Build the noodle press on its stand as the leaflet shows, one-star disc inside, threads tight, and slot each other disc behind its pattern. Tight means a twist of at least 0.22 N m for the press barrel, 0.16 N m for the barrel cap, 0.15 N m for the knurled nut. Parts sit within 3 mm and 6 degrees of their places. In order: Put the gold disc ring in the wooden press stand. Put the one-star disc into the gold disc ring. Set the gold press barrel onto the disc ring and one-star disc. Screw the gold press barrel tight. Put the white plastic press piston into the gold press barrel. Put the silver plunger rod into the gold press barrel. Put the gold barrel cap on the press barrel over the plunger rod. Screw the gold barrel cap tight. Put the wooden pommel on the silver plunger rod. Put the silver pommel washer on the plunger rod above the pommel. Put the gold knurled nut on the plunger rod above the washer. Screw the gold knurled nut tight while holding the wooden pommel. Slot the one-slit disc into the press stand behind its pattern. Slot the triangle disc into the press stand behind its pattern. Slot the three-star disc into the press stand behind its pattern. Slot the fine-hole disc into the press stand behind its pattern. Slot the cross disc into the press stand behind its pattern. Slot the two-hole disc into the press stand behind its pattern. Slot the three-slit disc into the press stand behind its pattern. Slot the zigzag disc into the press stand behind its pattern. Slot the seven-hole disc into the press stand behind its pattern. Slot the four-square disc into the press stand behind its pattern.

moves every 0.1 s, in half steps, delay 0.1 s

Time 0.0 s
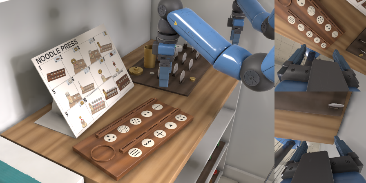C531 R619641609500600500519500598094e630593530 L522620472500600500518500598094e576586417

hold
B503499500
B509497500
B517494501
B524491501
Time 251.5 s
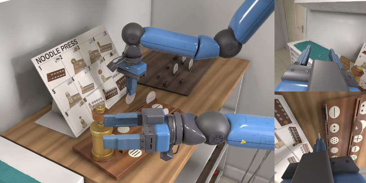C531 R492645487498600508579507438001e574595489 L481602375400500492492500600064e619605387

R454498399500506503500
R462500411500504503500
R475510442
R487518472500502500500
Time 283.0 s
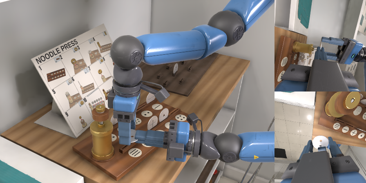C531 R493627404500600500517500598057e559569449 L498627403401500517500400500001e631602380

L503500500
R500486500499500499500
R500464500498498493500
R499452501496498486500
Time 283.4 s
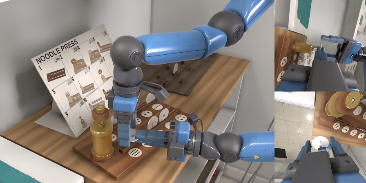C531 R493627404500600500517500598067e558569449 L498626403401500517500400500001e631602380

R497452500496500480500
R497466500498500482460 L500500500485500502500
R499484501498500490460 L500500500458500508500
R501496501500500497460 L500500500430500512500
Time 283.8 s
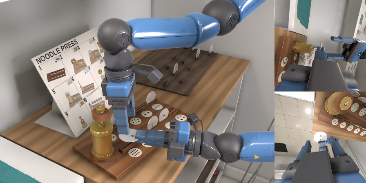C531 R492617404513599498517500599067e552560448 L498626403401500517501400505001e631602380

L500500500410500516500
R501498499500500500462 L501498501400500518500
L501498501395500518500
L500500500395500518500
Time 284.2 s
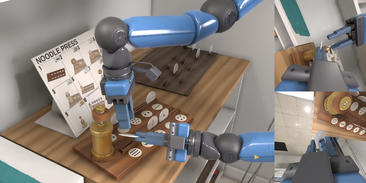C531 R493616404514599498517500599028e552559448 L498626403401500517511423563001e631602380

L500500500402500519500
L500498500420500514500
L500500500444500508500
L500500500468500506500
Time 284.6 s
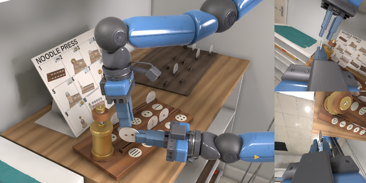C531 R492616404514599498517500599018e552559448 L498626403402500517517485597001e631602380

L500498500486500504500
R501506501
R503518500
R503526500
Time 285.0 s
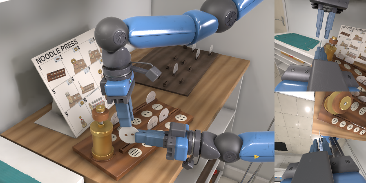C531 R492617404514599497517500599018e552559448 L498626403402500517517501598001e631602380

R506526500
R506520500500500500482
hold
hold
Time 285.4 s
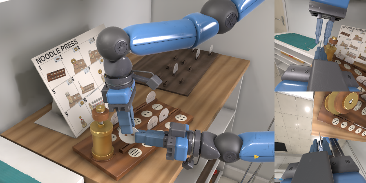C531 R493622404514599498517500599018e552560448 L498626403402500517517501598001e631602380

hold
hold
hold
hold
hold
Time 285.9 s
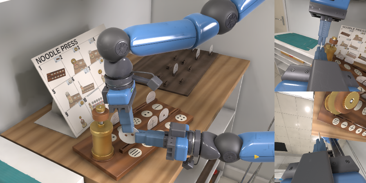C531 R493622404514599497517500599001e552560448 L498626403402500517517500598001e631602380

L501500501500500500500
L501500501500500500519
hold
hold
hold
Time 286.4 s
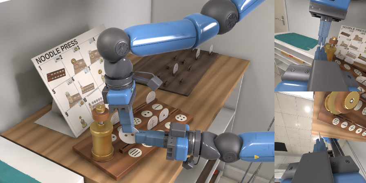C531 R493622404514599497517500599001e552560448 L498626403401500517517500599003e631602380

hold
hold
L503498500
L515498498
L529500494
